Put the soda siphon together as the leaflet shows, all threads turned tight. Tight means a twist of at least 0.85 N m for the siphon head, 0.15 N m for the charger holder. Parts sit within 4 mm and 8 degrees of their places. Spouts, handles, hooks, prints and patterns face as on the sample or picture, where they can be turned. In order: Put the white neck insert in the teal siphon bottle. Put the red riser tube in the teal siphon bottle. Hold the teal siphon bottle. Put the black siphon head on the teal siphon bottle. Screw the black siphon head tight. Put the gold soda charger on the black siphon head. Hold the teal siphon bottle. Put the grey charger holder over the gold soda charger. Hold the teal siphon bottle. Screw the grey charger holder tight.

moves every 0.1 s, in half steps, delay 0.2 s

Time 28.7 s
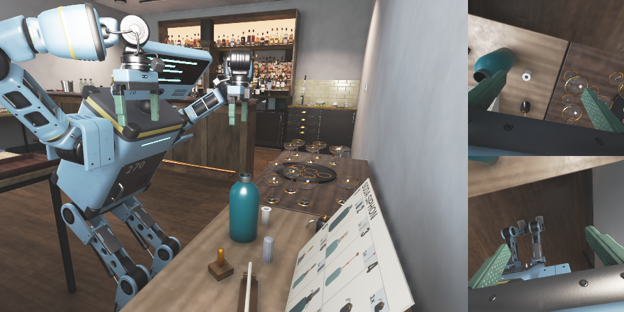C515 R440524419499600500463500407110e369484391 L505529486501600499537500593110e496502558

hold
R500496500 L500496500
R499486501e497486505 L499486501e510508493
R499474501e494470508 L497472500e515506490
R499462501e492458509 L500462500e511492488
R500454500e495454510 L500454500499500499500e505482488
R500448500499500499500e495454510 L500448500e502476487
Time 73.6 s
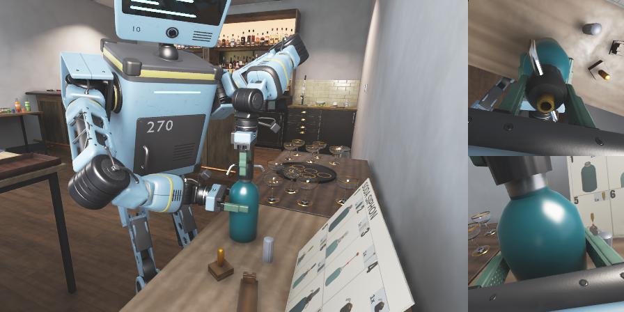C515 R514589439599509489489500401094e428551384 L511562439500600500465500406051e551468492

L499500499500604503500
L499500499500604503500
L500500500500604503500
L500500500500604503500e510518505
L497500500500604503500
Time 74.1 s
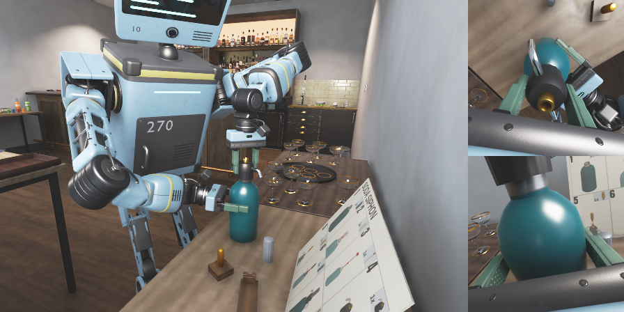C515 R514589439599509489489501401094e427551384 L511562439501600500403501477051e554474493

L497500500501604501500
L497500500503606503500e507514502
R501500501 L500500500503606503500
L499500501503604503500
L499500501503604503500e507516502
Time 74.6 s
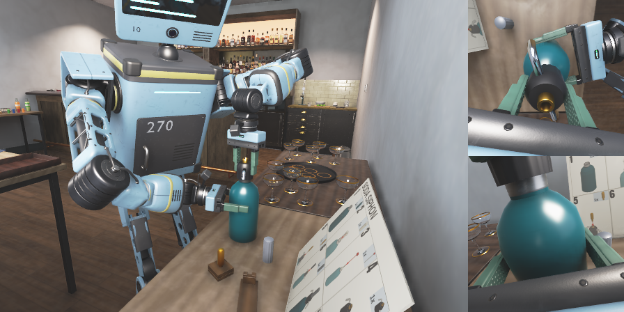C515 R514589439599509489489501401094e427552384 L511562439501600499427502568051e557478494

L497500500504604502500
L497500500503604500500
L499500501503604500500e501508499
L499500501503604500500
L499500501503604500500
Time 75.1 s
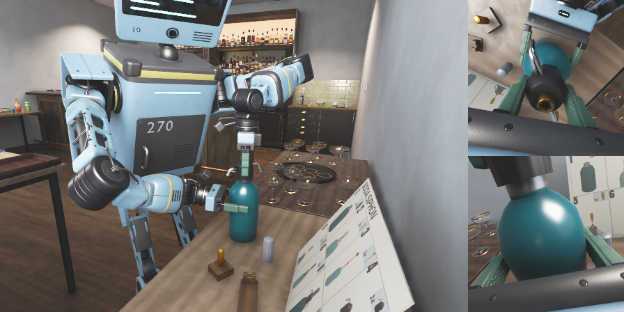C515 R514589439599508489489501401094e427552384 L511562438500600499516501599051e558483495

L499500501503604500500e503512497
L499500501503604500500
L499500501501604499500e500506497
L499500501501606499500
L500500500501606499500
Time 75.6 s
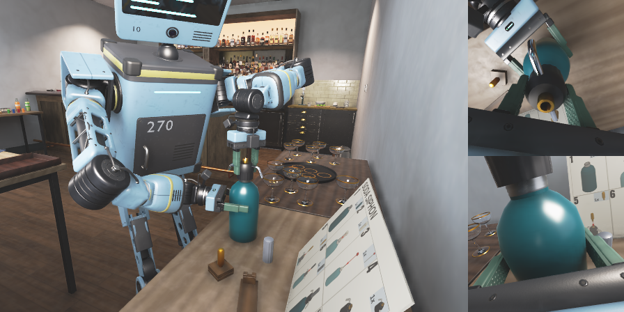C515 R514589440599508489489501401094e427552384 L511562438500600499591501542051e560486495

L500500500500596500500e500506497
L500500500500560500500
hold
hold
hold
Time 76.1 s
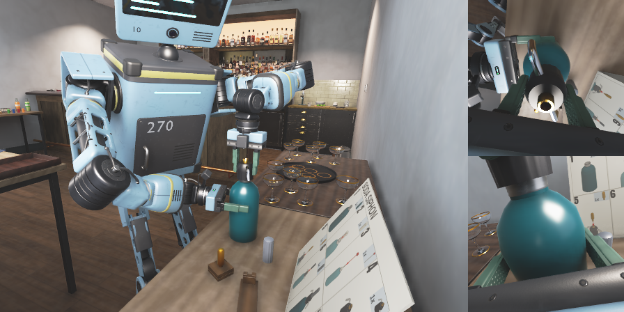C515 R514589440599509489489501401094e428552384 L511562439499600500592500460051e560488495

L500500500500502500516
hold
hold
hold
L500490500500496497500
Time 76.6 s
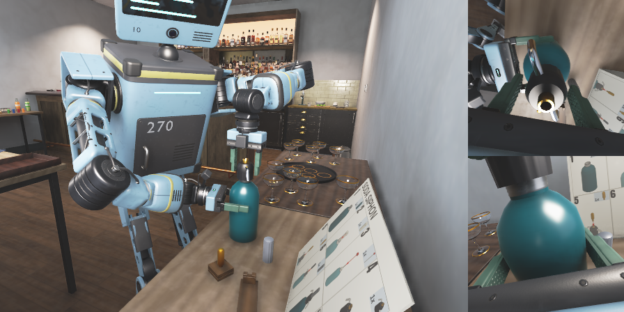C515 R514589440599509489489501401094e428552384 L511562439499600500591501458067e560488495

L500472500500488497500
L500462500500478500500
L500464500500468500500
L500476500500448500500e496480504
L500490500500420500500e494478503
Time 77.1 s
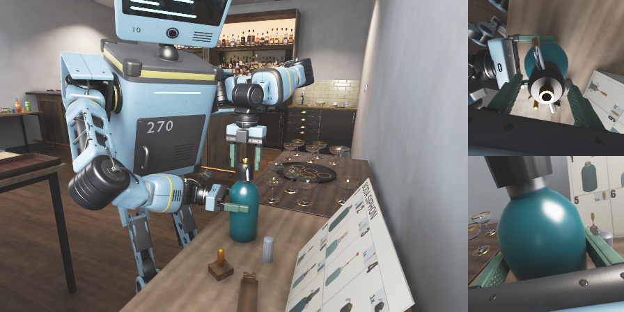C515 R514589440599509489489501401094e428552384 L511557439500600500594500466067e560485496

L500498500500400500500e493484498
L500498500500394500500
L500502500500394500500e494484500
L500500500500394500500
L500500500500392500500
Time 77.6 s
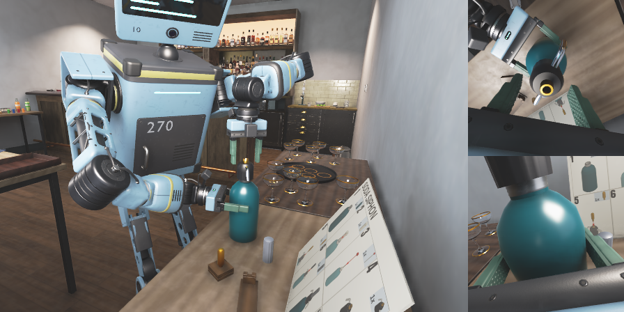C515 R514589440599509489489501401094e428552384 L511554439500600500592500540067e558480496

L500500500500392500500e491482502
L500500500500394500500
L500500500500394500500e492480500
L500500500501394499500
L500498500501394499500e487474498
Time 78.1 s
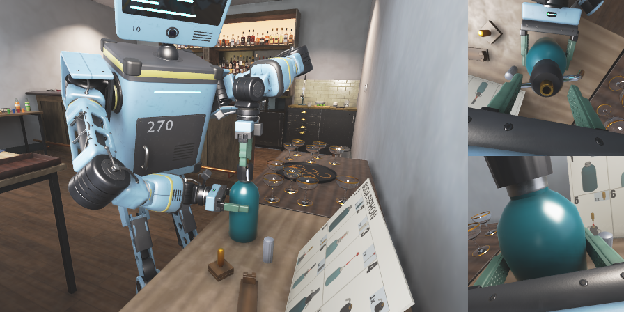C515 R514589440599509489489501401094e428551384 L511554439500600499515501599067e557475496

L500502500500394500500
L500500500500394500500
L500498500500394500500e485474498
L499500499500392500500
L500510500501408499500
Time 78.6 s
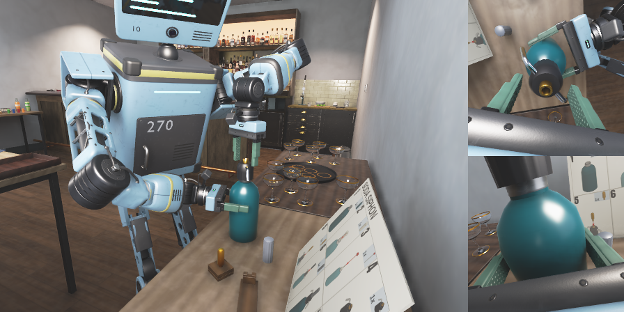C515 R514589440599509489489501401094e428551384 L511554439500600500424500565067e554470496

L501528501501436499500
L500536500500460500500
L500536500500474500500
L500526500499484499500e494502487
hold
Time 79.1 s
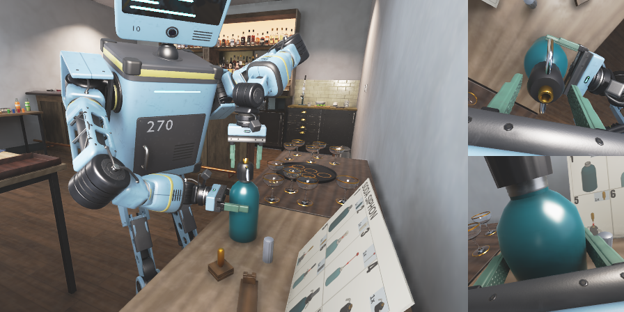C515 R514589440599509489489501401094e427551384 L511559439500600500400500498067e551467493

L499500501500500500500
L500500500
L500500500500500500460
L500500500500500500460
L500500500500500500460
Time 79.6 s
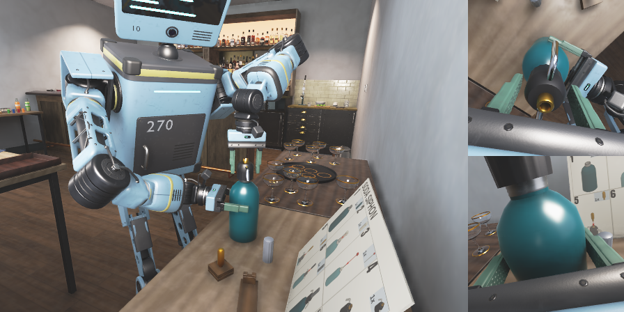C515 R514589440599509489489501401094e427551384 L511562439500600500400500491067e550468491

L500500500500500500460
L499500499500500500490
L499500499500500500490
L499500499500524500490
L500500500500568500500
L500500500499598501500e512520505
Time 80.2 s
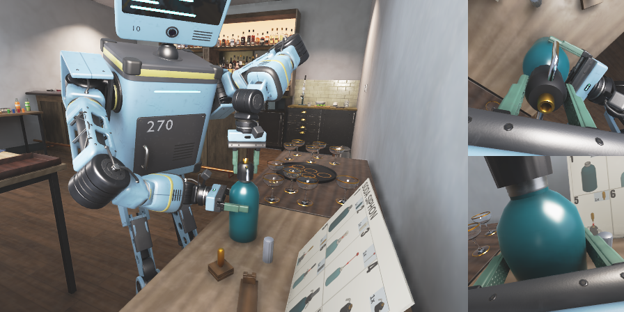C515 R514589440599509489489501401094e427551384 L511562439500600500400500491051e550468491

L500500500500606503500
L499500499499608501500
L499500499500608503500e511520503
L499500499500608503500
L497500500500608503500
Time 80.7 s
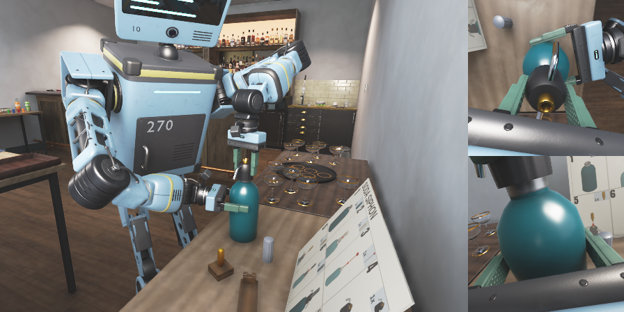C515 R514589440599509489489501401094e428551384 L511562439501600500427501568051e554473492

L499500501500608503500e510518505
L500500500500608503500
L499500499501608501500
L499500499501608501500e506514500
L499500501501608501500
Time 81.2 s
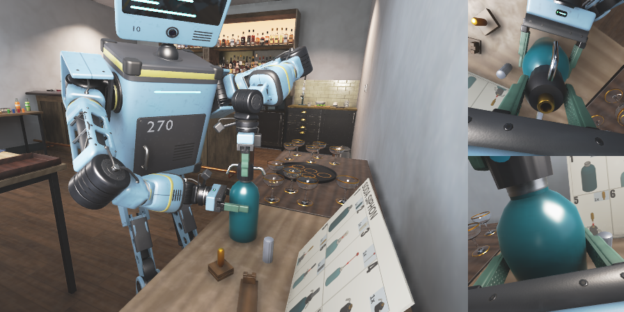C515 R514589439599509489489501401094e427551384 L511562439501600499520500598051e556477493

L499500501501608501500
L500500500501608501500e504510502
L499500499501608501500
L499500499501608501500
L499500501501608501500e503510500
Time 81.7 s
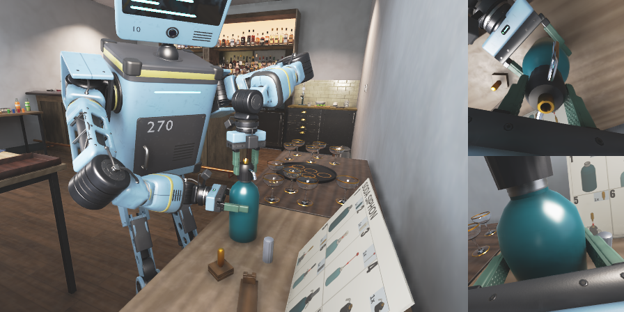C515 R514589439599509489489501401094e427551384 L511562439501600499594500535051e558481494

L499500501501582501500
L499500501503540500500
L499500499
hold
hold
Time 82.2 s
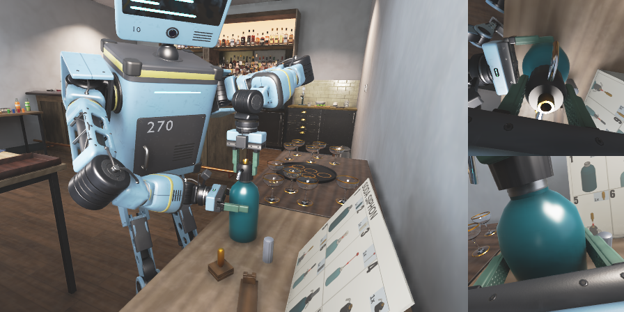C515 R514589439599509489489501401094e427552384 L511563439500600499591499459051e559483495

L499500501501500501516
hold
hold
hold
L501490501501496499500
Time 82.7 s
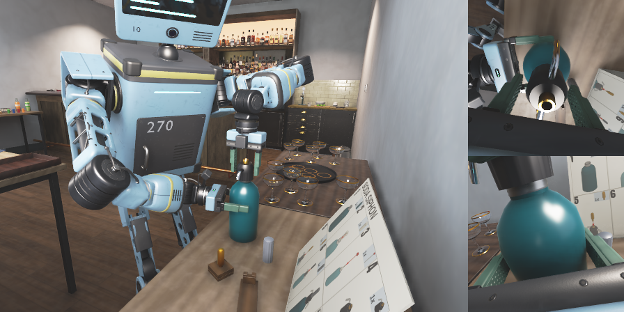C515 R514589440599509489489501401094e428552384 L511563439500600499591500458067e559484495

L501474501500488500500
L501462499500478500500
L500464500500468500500
L500474500500450500500
L500490500500422500500e493480501
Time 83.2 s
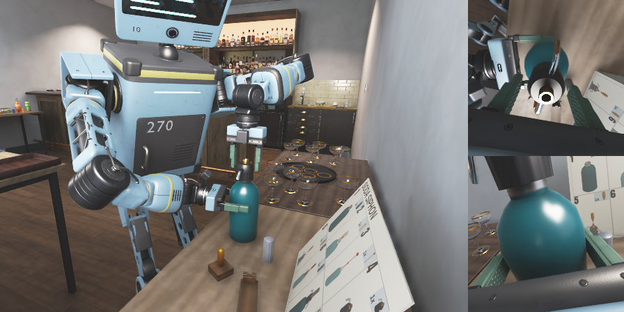C515 R514589440599509489489501401094e428552384 L511558439500600500594500466067e558481496

L500498500501404499500e492478497
L500500500501400499500
L500502500500398500500e492480500
L500500500500398500500
L500500500500398500500
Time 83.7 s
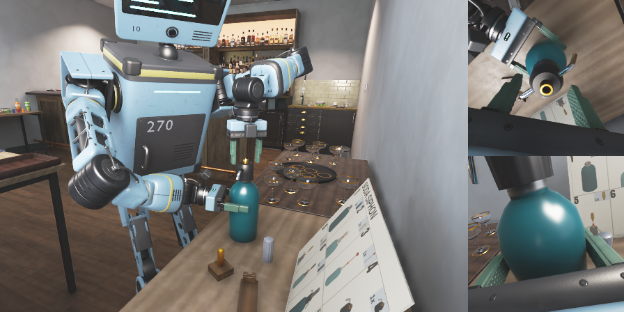C515 R514589440599509489489501401094e428551384 L511554439500600500593500538067e557476496

L500502500500398500500e490482498
L500500500500398500500
L500498500500398500500
L500498500501398499500e486478496
L500500500501398499500
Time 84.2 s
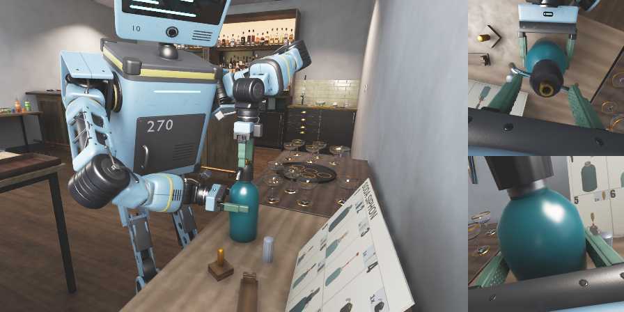C515 R514589440599509489489501401094e427551384 L511555439500600500521500598067e554471496

L500500500500398500500e482472498
L500498500499398499500
L499510501500412500500
L500528500500438500500
L500538500500460500500
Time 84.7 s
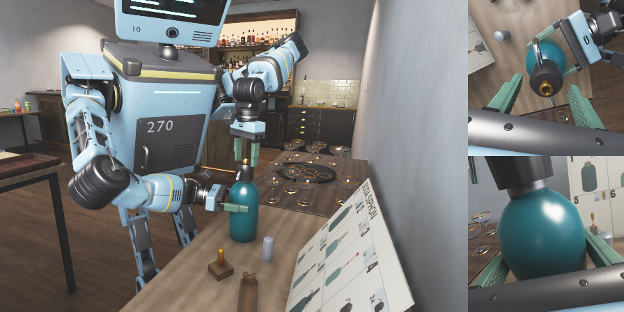C515 R514589440599509489489501401094e428551384 L511554439500600500432500573067e550464495

L500536500500474500500
L499526501500484500500
L500510500
L500502500
hold
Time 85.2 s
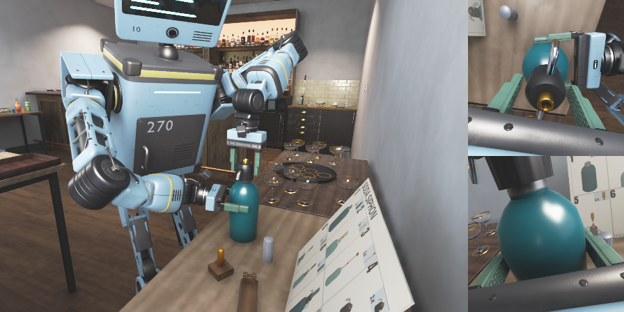C515 R514589440599509489489501401094e428551384 L511562439500600500409500542067e549466491

L500500500500500500460
L500500500500500500460
L500500500500500500460
L500500500500500500460
L500500500500500500490
L499500501500500500490e493496495
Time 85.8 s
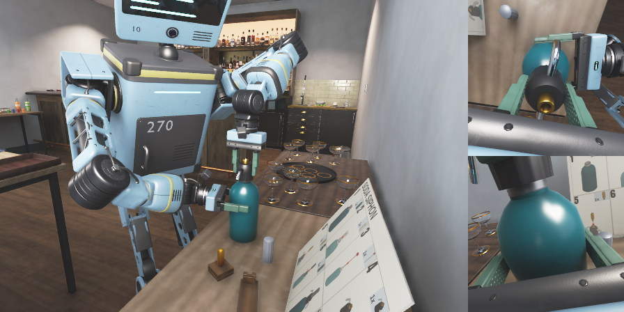C515 R514589440599509489489501401094e428551384 L511563438500600500409500542051e549466491

L500500500500524500490e499500499
L500500500500566500500
L500500500500594500500
L500500500500602500500e514520504
L500500500500604500500
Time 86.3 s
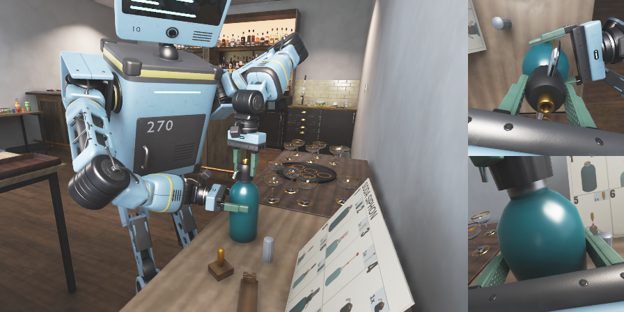C515 R514589439599509489489501401094e428551384 L511563439500600500427500568051e550467491

L500500500500604500500
L500500500499604501500e514520506
L500500500500604503500
L500500500500604503500e508518503
L499500499500604503500
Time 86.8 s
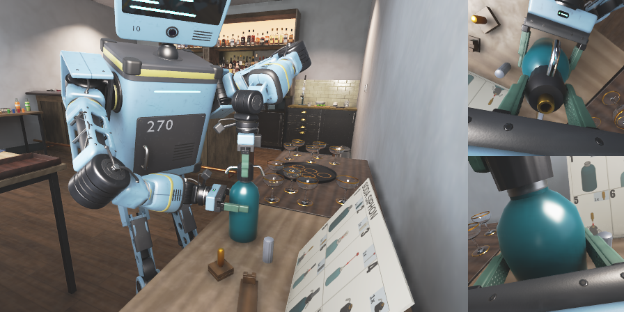C515 R514589439599509489489501401094e427551384 L511563439500600500516500599051e553473492

L499500499500604503500e508514503
L500500500500604503500
L499500499500604503500
L497500500500604503500e508518503
L499500499501604501500
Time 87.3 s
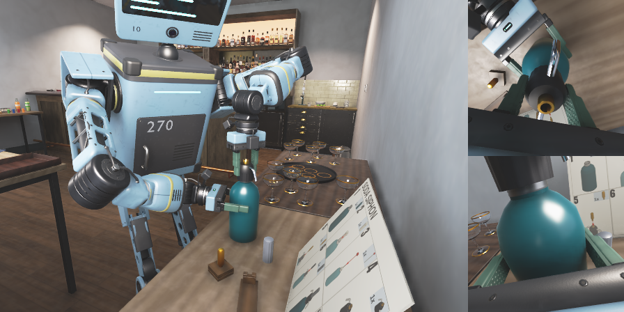C515 R514589439599509489489501401094e427551384 L511563439501600500591499542051e556477493

L499500499501604501500
L500500500501582501500e504510502
L499500501501540501500
hold
hold
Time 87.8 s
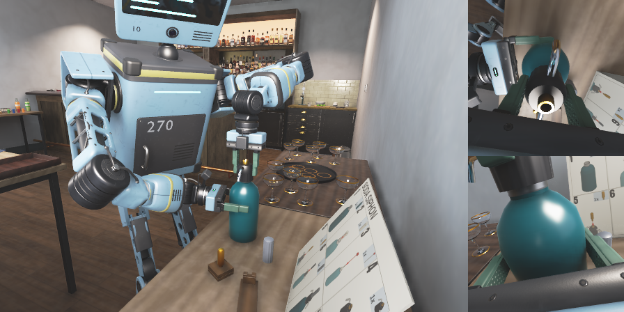C515 R514589439599509489489501401094e427551384 L511563439501600499591499459051e557481494

hold
L499500499501500501516
hold
hold
hold
L500490503501496501500
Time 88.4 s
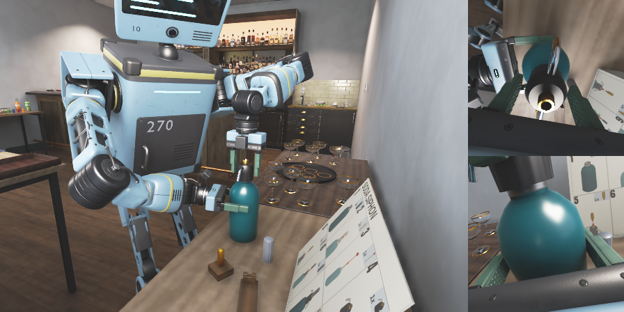C515 R514589439599509489489501401094e428551384 L511563438501600499591499458067e557481494

L499472501501488501500
L500462500500478500500
L500464500500468500500
L500476500500448500500e494478505
L500490500501422499500e491476502
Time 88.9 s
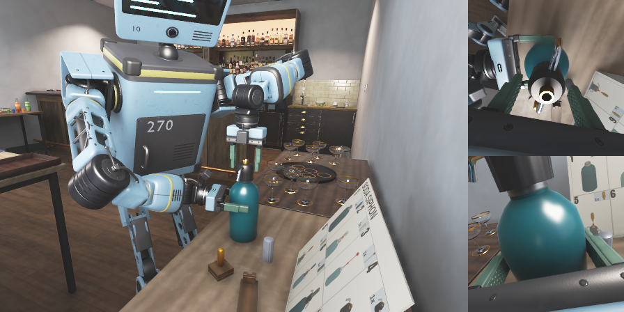C515 R514589439599509489489501401094e427551384 L511558439500600500594500466067e557478495

L501498499501404499500e490478498
L500500500500398500500
L500496500499398499500e489478499
L500502503500398500500
L500500500500398500500e487478498
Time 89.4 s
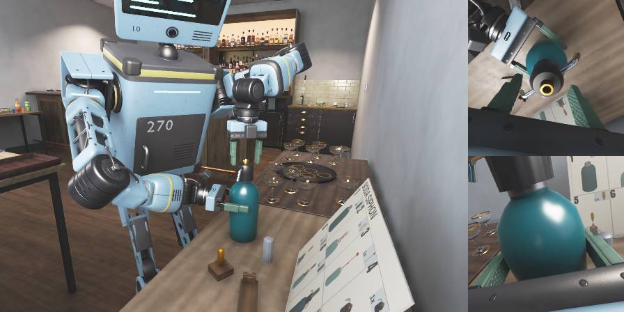C515 R514589439599509489489501401094e428551384 L511554438500600500592500539067e555473496

L500500500500398500500
L500500500501398499500e483472496
L500500500500398500500
L500498500500398500500e482474498
L501500501500398500500
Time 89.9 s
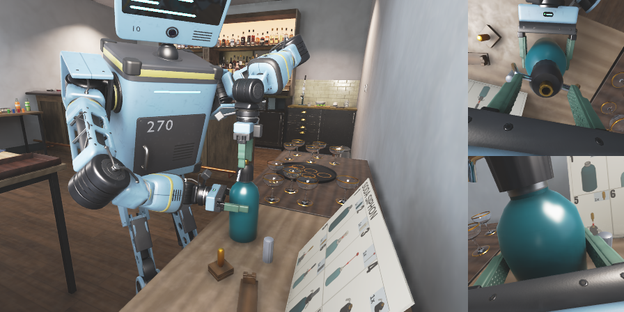C515 R514589439599509489489501401094e427551384 L511555439500600500521500598067e552467495

L500500500501398499500
L500500500500398500500e489488497
L500500500500398500500
L500500500500398500500e500500500
L500500500501398499500e501502499
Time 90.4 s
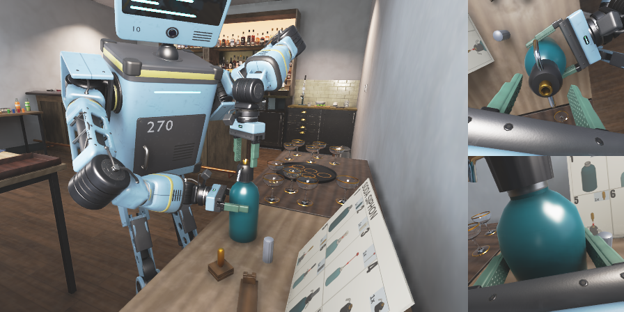C515 R514589439599509489489501401094e428551384 L511555439500600500431500572067e547461494

L500500500501396499500e499498499
L500510500499412499500e507516496
L500528500500438500500e520536493
L500538500500460500500e514534485
L500534500500474500500e499514484
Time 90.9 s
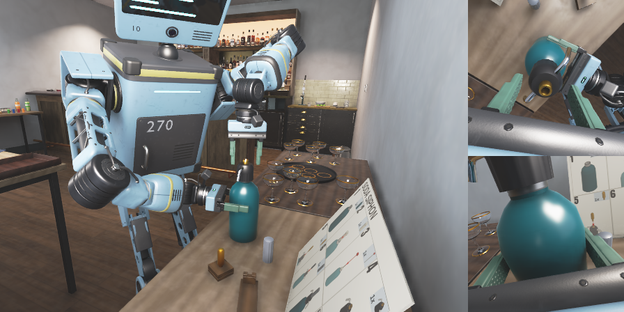C515 R514589439599509489489501401094e428551384 L511556439500600500401500488067e548461494

L499526501500484500500e496508487
hold
hold
hold
L500500500500500500460
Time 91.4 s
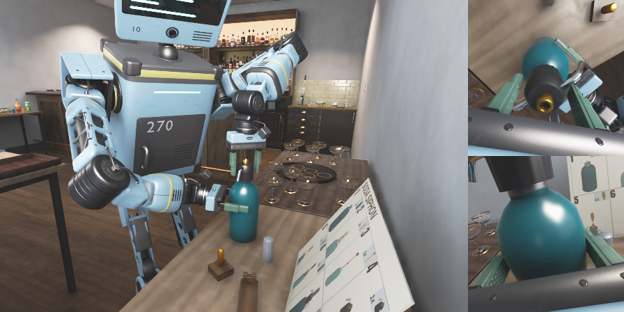C515 R514589439599509489489501401094e428551384 L511563439500600500406500465067e549466491

L500500500500500500460
L500500500500500500460
L500500500500500500490
L499500499500522500490
L500502500500564500490
